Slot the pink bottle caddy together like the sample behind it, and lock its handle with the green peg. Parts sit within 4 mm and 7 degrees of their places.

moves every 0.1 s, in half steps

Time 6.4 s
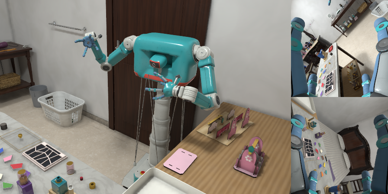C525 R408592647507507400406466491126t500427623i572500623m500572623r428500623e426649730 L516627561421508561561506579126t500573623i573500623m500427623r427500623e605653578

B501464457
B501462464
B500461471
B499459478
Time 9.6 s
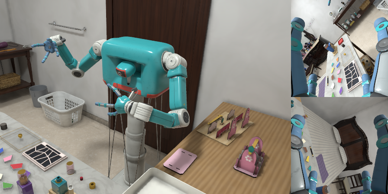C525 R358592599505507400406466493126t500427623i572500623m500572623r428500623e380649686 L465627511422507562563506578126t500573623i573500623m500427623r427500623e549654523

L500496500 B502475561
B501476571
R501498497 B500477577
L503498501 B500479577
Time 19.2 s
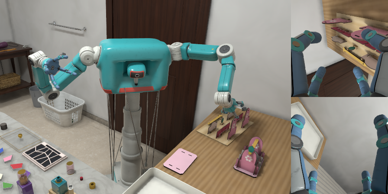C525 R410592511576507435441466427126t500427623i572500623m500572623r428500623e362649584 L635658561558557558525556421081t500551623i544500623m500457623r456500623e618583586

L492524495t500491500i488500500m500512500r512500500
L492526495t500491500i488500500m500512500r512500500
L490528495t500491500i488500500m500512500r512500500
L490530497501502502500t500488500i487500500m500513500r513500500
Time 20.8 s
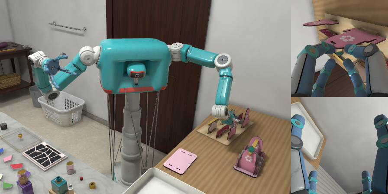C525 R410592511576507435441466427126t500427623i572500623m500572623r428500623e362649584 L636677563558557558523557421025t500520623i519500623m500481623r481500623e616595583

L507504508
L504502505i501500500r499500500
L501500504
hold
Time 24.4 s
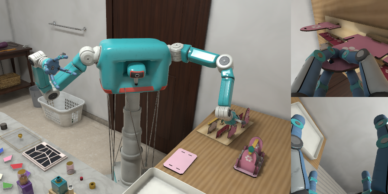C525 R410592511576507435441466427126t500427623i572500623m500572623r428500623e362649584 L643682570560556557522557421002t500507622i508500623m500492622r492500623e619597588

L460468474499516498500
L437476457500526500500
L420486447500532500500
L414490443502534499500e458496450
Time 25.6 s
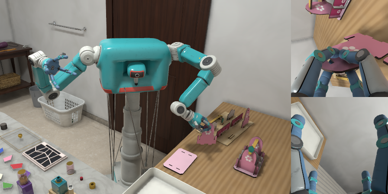C525 R410592511576507435441466427126t500427623i572500623m500572623r428500623e362649584 L591674533583556502462558428002t500507621i508500623m500492622r492500623e592594563

L417490444500534500500
L415490444500534500500
L414490443500536500500
L416488442500536500500
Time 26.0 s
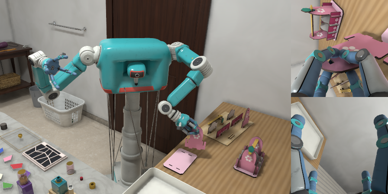C525 R410592511576507435441466427126t500427623i572500623m500572623r428500623e362649584 L572672519581556480445558440002t500507621i508500623m500492622r492500623e579594557

L416490442502536499500
L417490444502536499500t500474477m500538458r540500455
L417490444500534500500
L425500447500532500500
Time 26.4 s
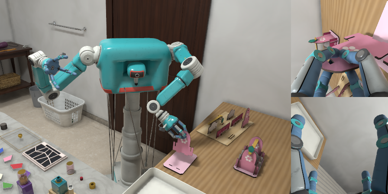C525 R410592511576507435441466427126t500427623i572500623m500572623r428500623e362649584 L554671506573556460431559457002t500507621i508500623m500492622r492500623e566594554

L434512454500528500500
L455528470500520500500
L475540484500512500500
L489538493501506502500
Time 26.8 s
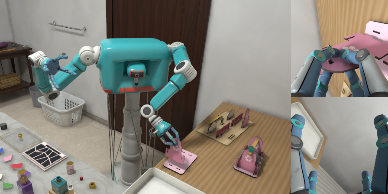C525 R410592511576507435441466427126t500427623i572500623m500572623r428500623e362649584 L545678500567556451427559467002t500507621i508500623m500492622r492500623e557600554

L497528497
L500514500
hold
hold
hold
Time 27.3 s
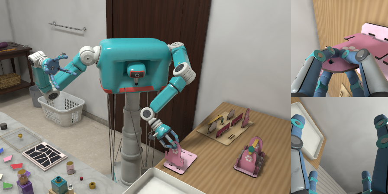C525 R410592511576507435441466427126t500427623i572500623m500572623r428500623e362649584 L545681499566556451426559467002t500507621i508500623m500492622r492500623e556603554

hold
L501496502
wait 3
L501504497501498497500t500474478i460499456r540499455
L502510493503496497500
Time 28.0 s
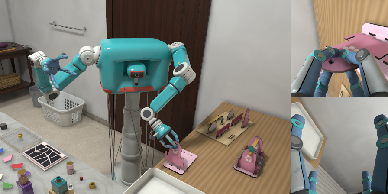C525 R410592511576507435441466427126t500427623i572500623m500572623r428500623e362649584 L545682499567556451427559467002t500507621i508500623m500492622r492500623e556604554

L502514493503496497500
L502512493501498497500
L501506497
hold
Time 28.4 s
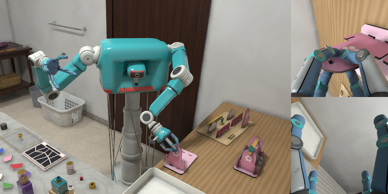C525 R410592511576507435441466427126t500427623i572500623m500572623r428500623e362649584 L546684497569555453428561467002t500507621i508500623m500492622r492500623e553607555

hold
hold
L500502500502500499500
L500508500
L498510501
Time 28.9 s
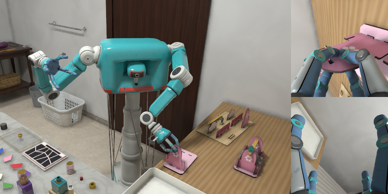C525 R410592511576507435441466427126t500427623i572500623m500572623r428500623e362649584 L545686497569556454428562467002t500507621i508500623m500492622r492500623e553608555

L500508500
L500510500
L498510501
L501506502502498499500
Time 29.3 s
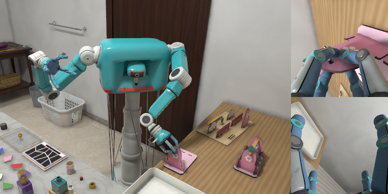C525 R410592511576507435441466427126t500427623i572500623m500572623r428500623e362649584 L545687497569555454429562467002t500507621i508500623m500492622r492500623e552610556

L501506502t500475479i460499455r540499454
L501506502501500502500
hold
hold
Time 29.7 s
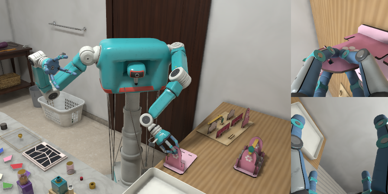C525 R410592511576507435441466427126t500427623i572500623m500572623r428500623e362649584 L546688497570555454429562467002t500507621i508500623m500492622r492500623e552610556

L499502503
L499500503t500480486i466499469m500533471r534499469
Lt500493496i486499492m500513492r514499492
Lt500501500i501500500m500499500r499500500
L501500502t500502500i502500500m500498500r498500500
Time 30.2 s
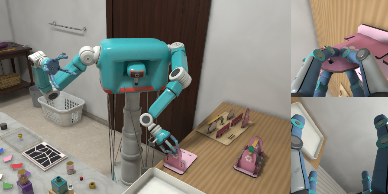C525 R410592511576507435441466427126t500427623i572500623m500572623r428500623e362649584 L545687497569556454429562467006t500509622i509500623m500490623r491500624e552610556

Lt500503500i503500500m500497500r497500500
Lt500503499i504500499m500497499r497500499
Lt500510500i511500499m500491500r490500499
Lt500511500m500490500r489500499
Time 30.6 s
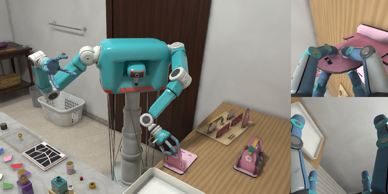C525 R410592511576507435441466427126t500427623i572500623m500572623r428500623e362649584 L545688497569556454429562467018t500516622i516500622m500484622r485500622e552610556

Lt500507501i507500501m500494501r493500500
Lt500501501i502500501
Lr500500501
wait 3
L498482501
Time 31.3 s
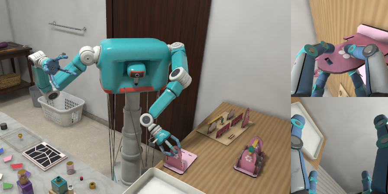C525 R410592511576507435441466427126t500427623i572500623m500572623r428500623e362649584 L545688497569556454429562467026t500519623i520500623m500480623r480500623e552610556

L498466501
L501442502
L501420504
L509406507500496500500
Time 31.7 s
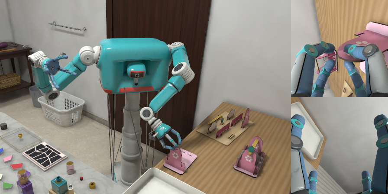C525 R410592511576507435441466427126t500427623i572500623m500572623r428500623e362649584 L545676497569556454429562467026t500519623i520500623m500480623r480500623e555600554

L520406518500492500500
L544430537500484500500
L567460554498478501500
L579486562497474499500
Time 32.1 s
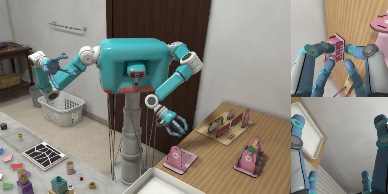C525 R410592511576507435441466427126t500427623i572500623m500572623r428500623e362649584 L555662505574556462432561459026t500519623i520500623m500480623r480500623e566587554

L582500565497472499500
L583506567498470501500
L585506566498470501500
L585506566500472500500
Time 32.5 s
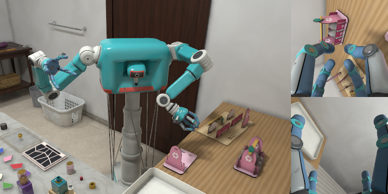C525 R410592511576507435441466427126t500427623i572500623m500572623r428500623e362649584 L573663519580556477443560445026t500519623i520500623m500480623r480500623e580586558

L583506567500472500500
L582506565498472501500
L584506564498472501500
L585506566498470501500
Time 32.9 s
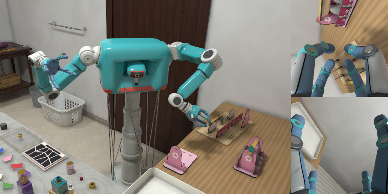C525 R410592511576507435441466427126t500427623i572500623m500572623r428500623e362649584 L592665534583556494455560433026t500519623i520500623m500480623r480500623e594585565

L583506567498470501500
L582506565498472501500
L585506566498472501500
L585506566498472501500e553492550
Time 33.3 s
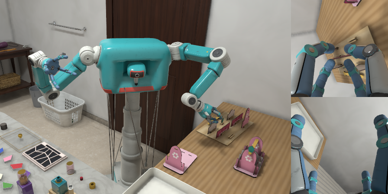C525 R410592511576507435441466427126t500427623i572500623m500572623r428500623e362649584 L611666549582556512471558424026t500519623i520500623m500480623r480500623e608585575

L583506567500472500500e546494549
L582504565498472501500e546492555
L584506564498472501500
L584506564498472501500
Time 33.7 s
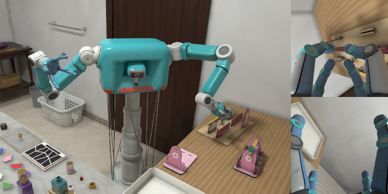C525 R410592511576507435441466427126t500427623i572500623m500572623r428500623e362649584 L629668564577557528487557419026t500519623i520500623m500480623r480500623e618583587

L585504566498472501500
L585504566498472501500
L585506566498472501500
L585506566498472501500
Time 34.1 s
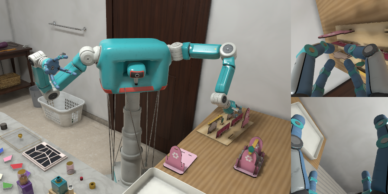C525 R410592511576507435441466427126t500427623i572500623m500572623r428500623e362649584 L648670579569558543505556417026t500519623i520500623m500480623r480500623e626583600

L582506565498474501500e524510559
L576510561498476501500
L568516556498482501500
L556522547500488500500
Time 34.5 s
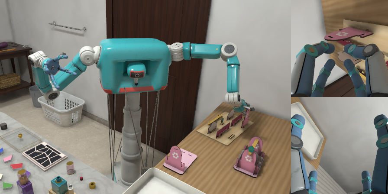C525 R410592511576507435441466427126t500427623i572500623m500572623r428500623e362649584 L664673592560559554519555419026t500519623i520500623m500480623r480500623e630585610

L545524541500494500500
L532522529
L520516520
L508508510500500500500
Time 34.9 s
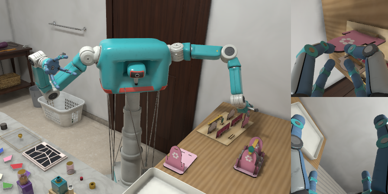C525 R410592511576507435441466427126t500427623i572500623m500572623r428500623e362649584 L672678599558559556521555420026t500519623i520500623m500480623r480500623e631588613

hold
hold
hold
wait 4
L503504507
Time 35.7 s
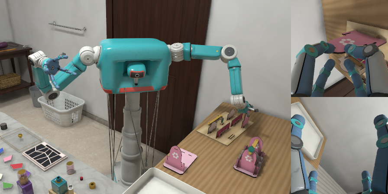C525 R410592511576507435441466427126t500427623i572500623m500572623r428500623e362649584 L672678599558559556522556420026t500519623i520500623m500480623r480500623e631589613

L508508514
L514514520500498500500
L517516522
L517518522
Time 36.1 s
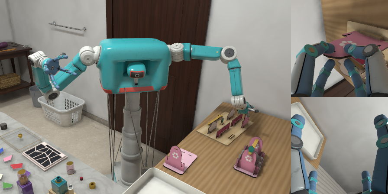C525 R410592511576507435441466427126t500427623i572500623m500572623r428500623e362649584 L675681603558559557522556420026t500519623i520500623m500480623r480500623e631591613

L518516519
L515512516
L511508511
L507504506
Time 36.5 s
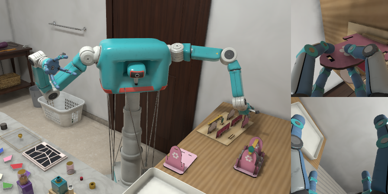C525 R410592511576507435441466427126t500427623i572500623m500572623r428500623e362649584 L678685606558559557522556420026t500519623i520500623m500480623r480500623e631593614

hold
hold
Lt500496500i496500500m500504500r505500500
Lt500495500i495500500m500505500
Lt500495500i495500500m500505500r506500500
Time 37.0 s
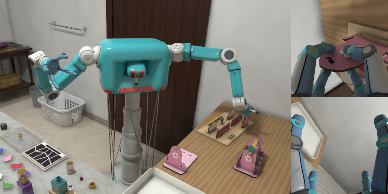C525 R410592511576507435441466427126t500427623i572500623m500572623r428500623e362649584 L678685607558559557522556420020t500516623i517500623m500483623r483500624e631593614

Lt500495500i495500500m500505500r506500500
Lt500495500i495500500m500505500r506500500
Lt500495500i494500500m500505500r506500500
Lt500495500i494500500m500506500r506500500
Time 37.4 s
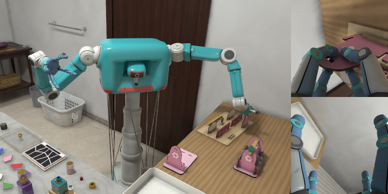C525 R410592511576507435441466427126t500427623i572500623m500572623r428500623e362649584 L678685607558559557522556420009t500511623i512500624m500488623r489500624e631593614

Lt500500499i494500500m500506500r501500499
Lt500494497i490500495m500510495r511500494
Lt500481487i473500479m500526480r529500478
Lt500471477i462500462m500537463r539500462
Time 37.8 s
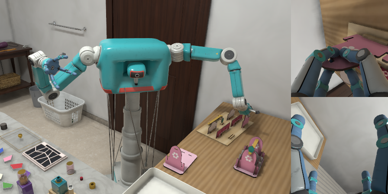C525 R410592511576507435441466427126t500427623i572500623m500572623r428500623e362649584 L678685607558559557522556420004t500509623i508500623m500492623r492500623e631593614

Lt500470473i461500456m500538457r540500456
Lt500471474i461500457m500538458r540500457
Lt500472475
hold
hold
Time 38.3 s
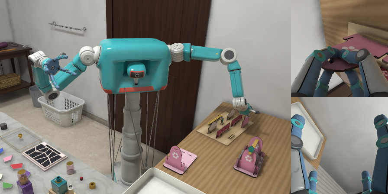C525 R410592511576507435441466427126t500427623i572500623m500572623r428500623e362649584 L678685607558559557522556420002t500507622i508500623m500492623r492500623e631593614

L500484500
L500466500
L498446501
L496432500
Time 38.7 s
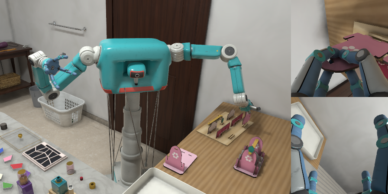C525 R410592511576507435441466427126t500427623i572500623m500572623r428500623e362649584 L678677606558559557522556420002t500507621i508500623m500492623r492500623e632589617

L482428492500506500500
L464432477500514500500
L440456461500522500500
L422484446502528499500
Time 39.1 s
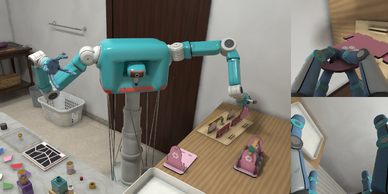C525 R410592511576507435441466427126t500427623i572500623m500572623r428500623e362649584 L668665600565559549512555418002t500507621i508500623m500492623r492500623e632580623

L413498439502532499500
L410502438500532500500
L409502440500532500500t500473477i461500456
L412502441502532499500
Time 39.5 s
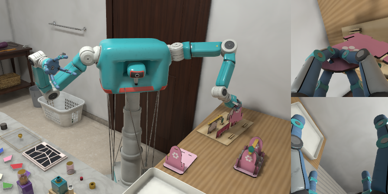C525 R410592511576507435441466427126t500427623i572500623m500572623r428500623e362649584 L649666586575559532491556418002t500507622i508500623m500492623r492500623e631581615

L413502439502532499500
L411502439500532500500
L411502439500532500500e472512425
L411502439500532500500e466508421
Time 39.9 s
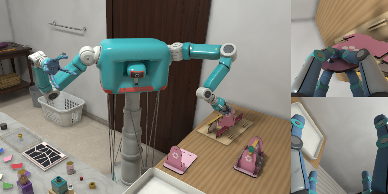C525 R410592511576507435441466427126t500427623i572500623m500572623r428500623e362649584 L629667571580558512471556423002t500507622i508500623m500492623r492500623e626584601

L411500439500532500500
L411500439500532500500
L414502441502532499500
L414502441502532499500
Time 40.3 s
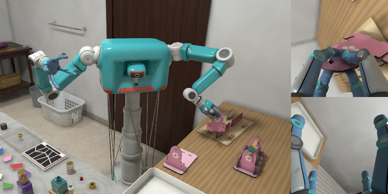C525 R410592511576507435441466427126t500427623i572500623m500572623r428500623e362649584 L610668558581558493453557432002t500507622i508500623m500492623r492500623e618588585

L413502439500532500500
L411502439500532500500
L411502439500534500500
L413500439500534500500i461500455m500538457r539500458
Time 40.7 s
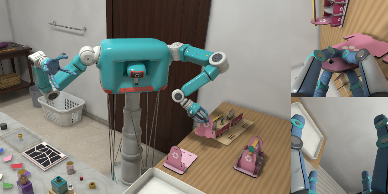C525 R410592511576507435441466427126t500427623i572500623m500572623r428500623e362649584 L590669543577558473438557446002t500507622i508500623m500492623r492500623e606591572

L413500439500532500500e437502453
L414502441500532500500
L420510447500530500500
L431520453500526500500
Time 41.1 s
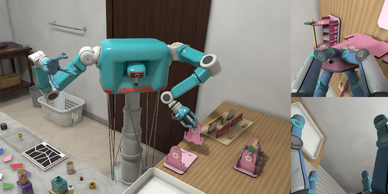C525 R410592511576507435441466427126t500427623i572500623m500572623r428500623e362649584 L572671530569558456428557462002t500507622i508500623m500492623r492500623e592593563

L453534466501518502500
L473544480501512502500
L488540492500506500500
L496530500
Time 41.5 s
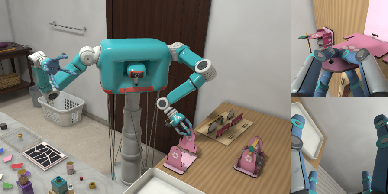C525 R410592511576507435441466427126t500427623i572500623m500572623r428500623e362649584 L566680526565558452425557468002t500507622i508500623m500492623r492500623e586599560

L498514501
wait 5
L501496502
Lt500473478i461500454m500539456r539500459
hold
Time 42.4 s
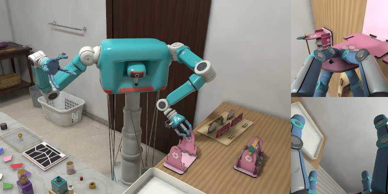C525 R410592511576507435441466427126t500427623i572500623m500572623r428500623e362649584 L566681526565558452425557468002t500507622i508500623m500492623r492500623e585601560

L501498502
hold
L499502503
L498508501503498497500
L496512500502496495500
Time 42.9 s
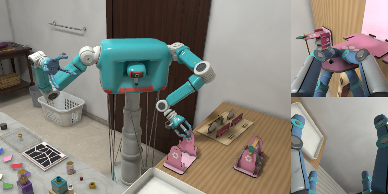C525 R410592511576507435441466427126t500427623i572500623m500572623r428500623e362649584 L566683526567558453426559467002t500507622i508500623m500492623r492500623e584602560

L496512500502496495500
L497510499
hold
hold
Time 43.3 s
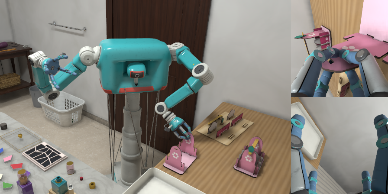C525 R410592511576507435441466427126t500427623i572500623m500572623r428500623e362649584 L566685526568557454427560467002t500507622i508500623m500492623r492500623e582604559

hold
L501502502
L501508502
L498510501
L498508501
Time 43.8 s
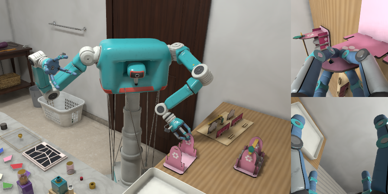C525 R410592511576507435441466427126t500427623i572500623m500572623r428500623e362649584 L566686526568557454427560467002t500507622i508500623m500492623r492500623e582606559

L500510500t500474479i461500453m500539455
L500510500
L499506503
L501506502503500501500
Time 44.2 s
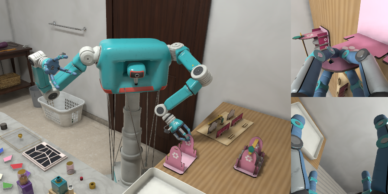C525 R410592511576507435441466427126t500427623i572500623m500572623r428500623e362649584 L566687526569557454428560466002t500507622i508500623m500492623r492500623e581607559

hold
hold
L501504502
L501500502t500479485i466501467m500533468r533501472
Lt500493496i486500492m500514492r513500493
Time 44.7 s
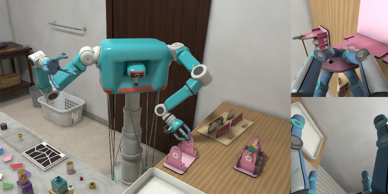C525 R410592511576507435441466427126t500427623i572500623m500572623r428500623e362649584 L566687526568557455428561467002t500507622i508500623m500492623r492500623e581606559

Lt500501500i501500500m500499500r499500500
Lt500502500i502500500m500498500r498500500
L501500502t500503500i503500500m500497500r497500500
Lt500503499i504500499m500497499r496500499
